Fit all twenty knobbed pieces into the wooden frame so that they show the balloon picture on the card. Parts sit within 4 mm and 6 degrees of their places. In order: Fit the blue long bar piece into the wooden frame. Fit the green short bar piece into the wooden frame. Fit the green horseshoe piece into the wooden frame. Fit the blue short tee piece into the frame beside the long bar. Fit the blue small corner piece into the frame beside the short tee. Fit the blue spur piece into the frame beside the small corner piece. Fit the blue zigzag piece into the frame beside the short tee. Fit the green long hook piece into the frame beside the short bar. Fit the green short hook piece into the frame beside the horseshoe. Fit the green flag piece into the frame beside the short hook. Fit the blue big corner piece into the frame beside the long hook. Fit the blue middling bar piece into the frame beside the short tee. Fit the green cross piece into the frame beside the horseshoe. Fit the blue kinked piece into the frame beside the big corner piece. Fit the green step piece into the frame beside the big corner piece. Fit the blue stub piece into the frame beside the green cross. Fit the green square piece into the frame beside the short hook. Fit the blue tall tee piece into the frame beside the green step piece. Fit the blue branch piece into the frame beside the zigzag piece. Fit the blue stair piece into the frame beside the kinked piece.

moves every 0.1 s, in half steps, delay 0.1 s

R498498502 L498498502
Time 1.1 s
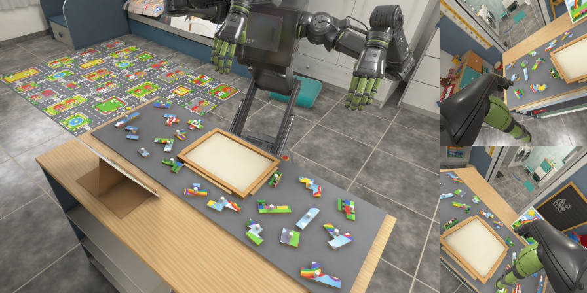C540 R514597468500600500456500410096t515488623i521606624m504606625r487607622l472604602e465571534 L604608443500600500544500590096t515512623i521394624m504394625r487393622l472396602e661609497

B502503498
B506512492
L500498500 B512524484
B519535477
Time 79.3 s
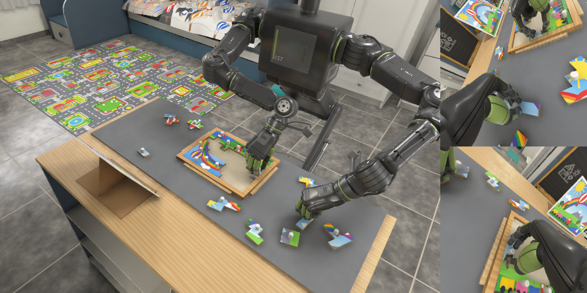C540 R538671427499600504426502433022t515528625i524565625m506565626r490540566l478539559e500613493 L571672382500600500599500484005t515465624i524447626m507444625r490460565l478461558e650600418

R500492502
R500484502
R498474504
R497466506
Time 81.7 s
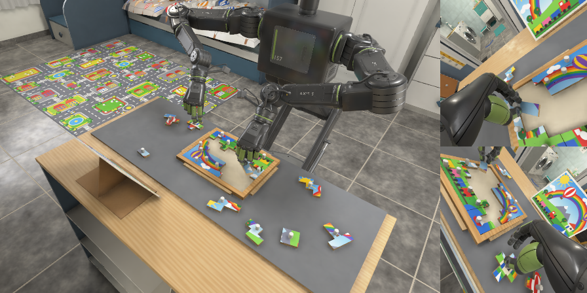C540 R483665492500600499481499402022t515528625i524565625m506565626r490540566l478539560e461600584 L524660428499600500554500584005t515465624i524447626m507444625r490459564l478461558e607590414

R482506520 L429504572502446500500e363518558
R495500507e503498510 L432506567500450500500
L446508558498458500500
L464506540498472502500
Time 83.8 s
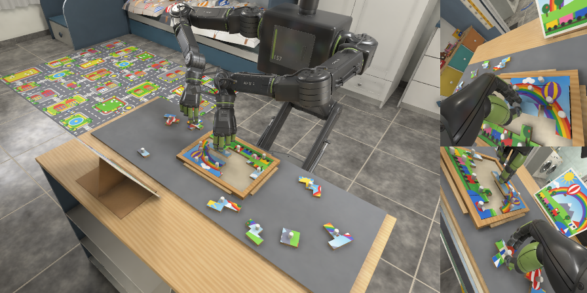C540 R480670496500600500486500401019t515530625i524564625m506564626r490540566l478539560e463600591 L505665447501600502503498600005t515465624i524447626m507444625r490459564l478461558e569598433

R500510500 L502520500
R502504502 L502518502
L502512500
R502498500 L500508500
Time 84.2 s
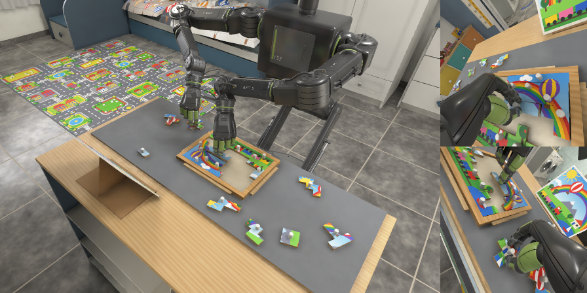C540 R480673496499600500486500401019t515530625i524563625m506564626r490540566l478539560e463601590 L505669447500600502503498600005t515465624i524447626m507444625r490459564l478461558e568601433

L498506500
L498504500
L498502500
L500502500
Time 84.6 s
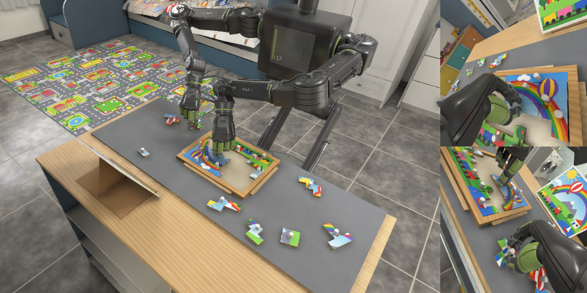C540 R480673496499600500486500401019t515530625i524563625m506564626r490540566l478539560e463601590 L504671447500600502503498600005t515465624i524447626m507444625r490459564l478461558e568602434

hold
hold
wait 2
Rt500506500i500495500m500494500 Lt501498500
Lt500499500i500501500
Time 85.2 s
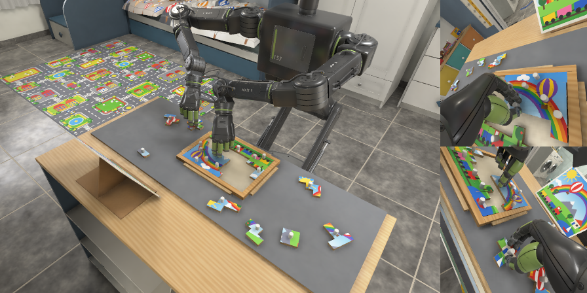C540 R480673496499600500486500401019t515530625i524563625m506564626r490540566l478539560e463601590 L504671447500600502503498600005t515465624i524447626m507444625r490459564l478461558e568603434

Rt500506500i500495500m500494500 Lt500501500i500499500m500499500
Rt500506500i500494500m500494500 Lt500503500i500496500m500496500
Rt499506500i500495500m500494500 Lt500505500i501494500m500494500
Rt499501499i500494499m500499499 Lt500508500i500488500m500491500r500500501l500500501
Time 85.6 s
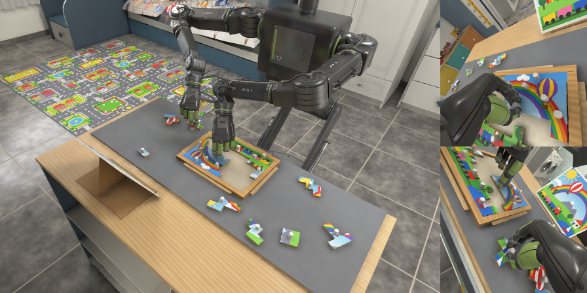C540 R480673496499600500486500401006t516536625i524557626m506557626r490540566l478539560e463601590 L504671447500600502503498600009t515467625i524445626m507442625r490459564l478461558e568602434

Rt500505498i500498499m500497498 Lt500504500i499491500m500494500r500500502
Rm500497498r500500499l501500499 Ll501500502
Rr500500498l501500498 Lr500501501
hold
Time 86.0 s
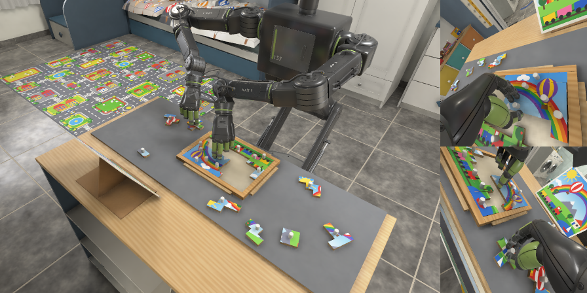C540 R480673496499600500486500401004t515536625i524555625m506557626r490540565l479539559e463601590 L504671447500600502503498600023t515472625i524435626m507435625r490459565l479461559e568602434

hold
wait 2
L502490500
L502480500
L502470498500502500500
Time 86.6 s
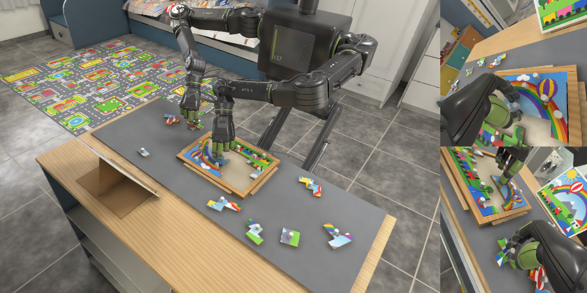C540 R480673496499600500486500401004t515537625i524555625m506557626r490540564l479539558e463601590 L504671447500600502503498600023t515472625i524435626m507435625r491460566l479461560e568602434

R504494500 L503466492500506500500
R502484500 L507470467500518500500
R502470500 L508480437500534500500e548472459
R506456497e503492506 L509490409500548500500e571474448
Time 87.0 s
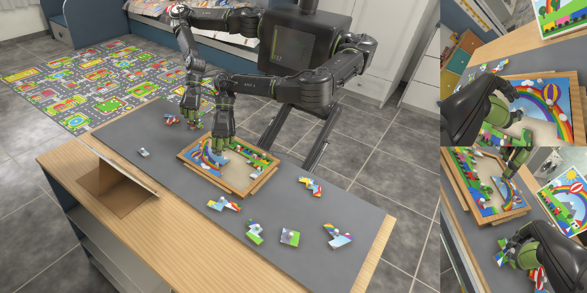C540 R480672496499600500486500401004t515537625i524555625m506557626r490540564l479539558e463601590 L504664443500600502509498600023t515472625i524435626m507435625r491460566l479461560e571598431

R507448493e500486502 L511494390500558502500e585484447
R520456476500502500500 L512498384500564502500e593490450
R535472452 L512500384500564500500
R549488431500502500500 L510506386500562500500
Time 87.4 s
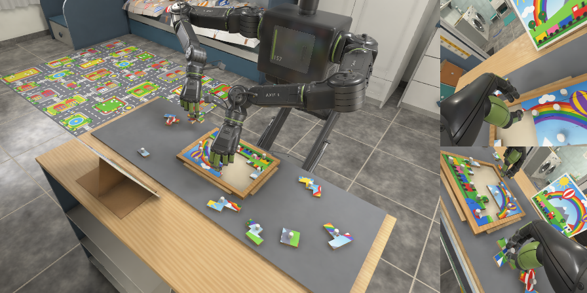C540 R482662494499600499485499401004t515537625i524555625m506557626r490540564l479539558e463598589 L506663421500600502549498587023t515472625i524435626m507435625r491460566l479461560e589594420

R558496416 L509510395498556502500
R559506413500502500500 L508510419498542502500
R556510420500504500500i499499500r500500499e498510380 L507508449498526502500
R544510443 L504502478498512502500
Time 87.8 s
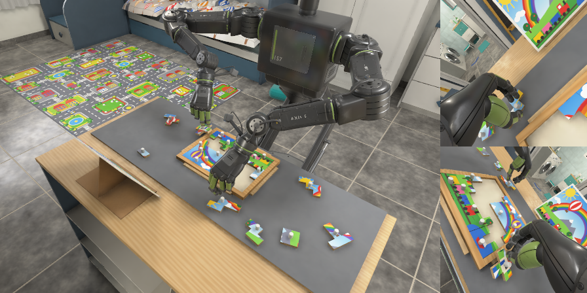C540 R493662476500600500484500401000t516540624i524554625m506554625r490540564l479539558e458600565 L508665399501600501580499560023t515472625i524435626m507435625r491460566l479461560e601596415

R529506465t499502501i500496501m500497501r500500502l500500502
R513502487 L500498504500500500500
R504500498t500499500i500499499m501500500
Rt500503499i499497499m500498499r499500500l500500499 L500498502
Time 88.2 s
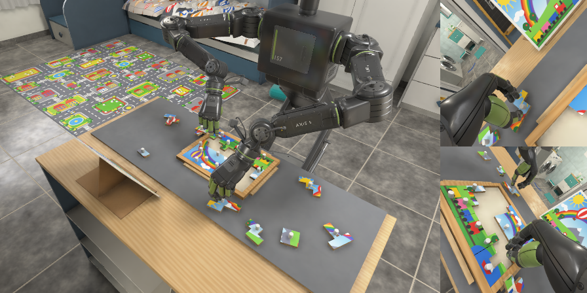C540 R500663467500600500482500402000t515542625i524553626m506552626r490540565l479539559e459601551 L508666395500600500583500556023t515472625i524435626m507435625r491460566l479461560e602597415

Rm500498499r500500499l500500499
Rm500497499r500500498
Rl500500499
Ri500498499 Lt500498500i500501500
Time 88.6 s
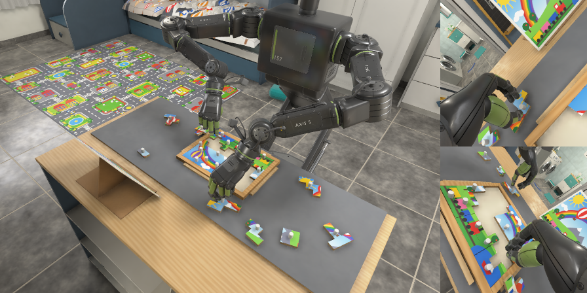C540 R500664467500600500482500402000t515542624i524551626m507551625r490540564l479539558e459602551 L508666395500600501583500556023t515472625i524435626m507435625r491460566l479461560e602597415

R495496511498500498500t500500499i500501500m500501500 L502506502t500496499i500502499m500501499l500500499
R484492524495500494500t500493500i501508500m500508500r500500501l500500501 L502516502t500498500i500502500m500502500l499500500
R470490543491500489500t500488500i501512501m501513500r500500502 L502522502l500500501
R458488561486500485500t500488500i500514500m499512500l500500502 L500522502500500502500l500500501
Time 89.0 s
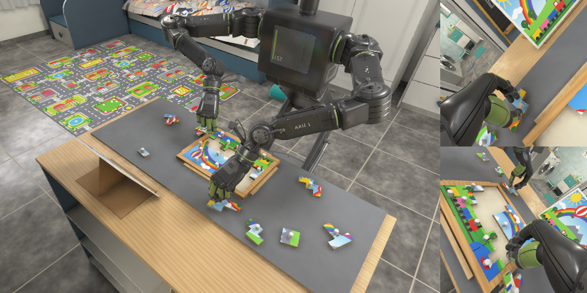C540 R498663470503600497483498402001t515539624i524555626m507555625r490540564l478539558e458601556 L508669396500600501583499556018t515469624i524436625m507436625r491460566l478461559e601598415

R451490569484500484500t500492500i499508499 L500518502
R453492567484500484500m499503500 L502512502
R465496552489500489500l501500500
R477498532493500493500 L502500500
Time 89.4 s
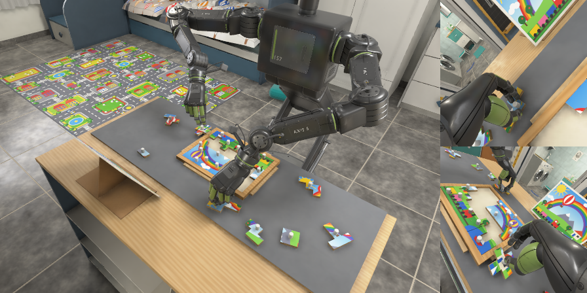C540 R487661484514598486481489402021t515529624i523565625m506565625r490540566l478539560e461601583 L508672396499600501583500556018t515470625i524437626m507436625r491460566l479461560e601601415

R489498515
hold
R502498500500500500500
hold
hold
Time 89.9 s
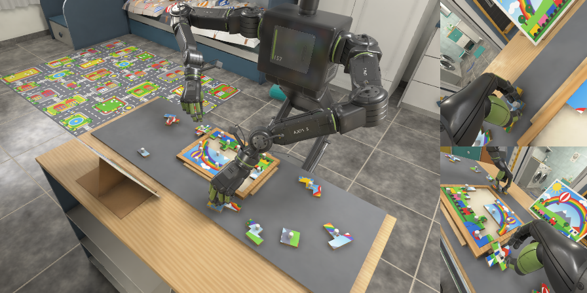C540 R485661487517597484481487403022t515528624i523565625m506565625r490540566l479539560e463600590 L508673396499600501583500556018t515470625i524437626m507436625r491460566l479461560e601601415

hold
hold
L502496502
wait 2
L502498500
hold
R504502500
R506510497502502498500
R508518497
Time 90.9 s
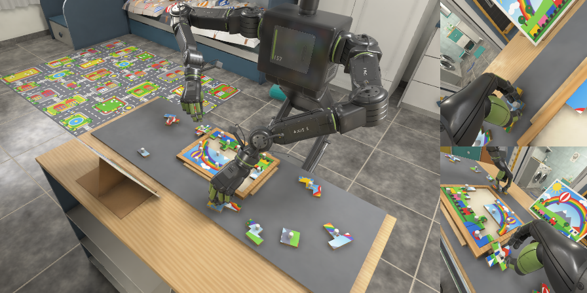C540 R485661487517597484481487403022t515528624i523565625m506565625r490540566l479539560e463600590 L508672396499600501583500556018t515470625i524437626m507436625r491460566l479461560e601601415

R508524497
R508526495
R508526495
R506520497
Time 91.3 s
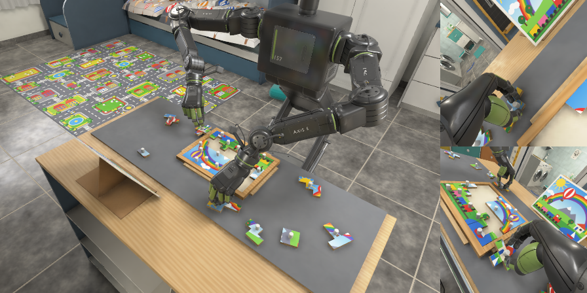C540 R487667486518597484480488403022t515528624i523565625m506565625r490540566l479539560e462602588 L508672396499600501583500556018t515470625i524437626m507436625r491460566l479461560e601601415

R506514499
R504508500
R502502500500502500500
R502498500
